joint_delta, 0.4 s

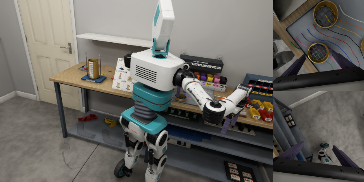R joints 94 137 -87 130 -89 96 -89, 130 -522 113, 0 0 -100, -99 13 0, 128. L joints 97 0 -105 85 -81 76 -10, 419 -62 59, 0 0 -100, 100 -4 0, 117. Torso joints 389. Base. Camera -881 -594 750, 69 56 -46, 65 -75 7

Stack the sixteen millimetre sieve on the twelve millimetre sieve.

L475494484490482484477500 B500500500
